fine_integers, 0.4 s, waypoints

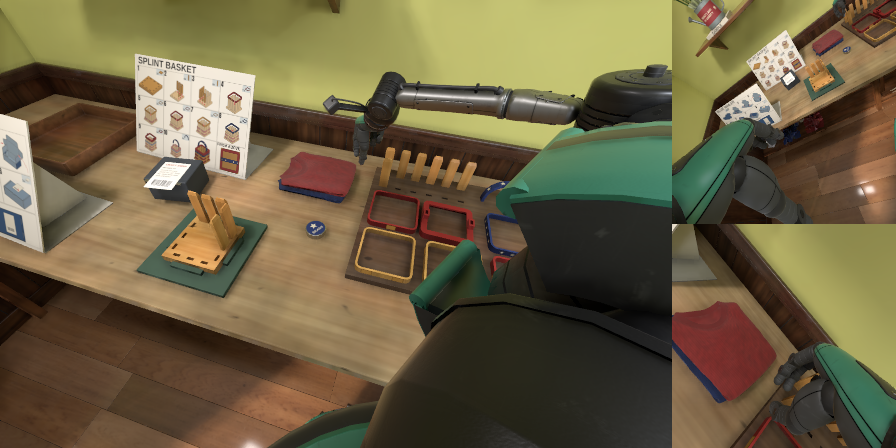R 477 -546 161, 0 0 -100, 76 -65 0, 20, tips 15 29 124, 24 64 125, 7 64 125, -10 40 66, -22 39 60. L 361 456 487, 0 1 -100, -66 75 1, 96, tips 15 12 123, 21 -106 124, 4 -106 125, -13 -107 122, -28 -104 102. Base. Head -44 45. Camera 85 -57 567, 47 -49 -73, -69 -72 4
47729,-54615,16059,-28490,-13160,36,1973,1509,2946,12393,2410,6406,12522,679,6432,12505,-975,3987,6596,-2167,3899,5996,36081,45650,48737,-11032,29388,165,9600,1503,1199,12308,2110,-10567,12423,396,-10620,12530,-1255,-10690,12154,-2813,-10440,10220,0,0,0,-7650,7780

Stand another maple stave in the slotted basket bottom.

45968,-63617,15332,-30165,-8851,46,1990,1516,2926,12396,2408,6412,12520,677,6438,12502,-980,4033,6514,-2153,3901,6008,36105,45660,48723,-11033,29392,169,9600,1503,1198,12309,2110,-10566,12424,396,-10619,12530,-1255,-10691,12154,-2813,-10440,10220,-1,5,3,-7649,7785
